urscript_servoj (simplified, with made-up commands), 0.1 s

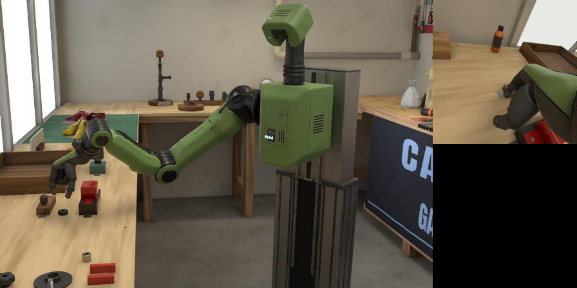R joints 36 33 91 -102 68, 586 -457 93, 24 6 -97, 23 -97 0, 27, tips 16 18 124, 15 75 125, 6 43 74, -10 40 66. Torso joints 659. Base. Camera 1282 835 565, -71 -67 -22, -69 73 1
servoj([0.6210, 0.5828, 1.5954, -1.7782, 1.1834])
rq_move(185)
set_thumb([0.016, 0.018, 0.124])
set_index([0.015, 0.075, 0.125])
set_middle([0.006, 0.043, 0.074])
set_ring([-0.010, 0.040, 0.066])
set_torso([0.659])
set_base([0.000, 0.000, 0.0000])

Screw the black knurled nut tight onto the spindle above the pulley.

servoj([0.5758, 0.6441, 1.5525, -1.7906, 1.2774])
rq_move(184)
set_thumb([0.015, 0.018, 0.124])
set_index([0.016, 0.075, 0.125])
set_base([0.000, 0.000, 0.0002])
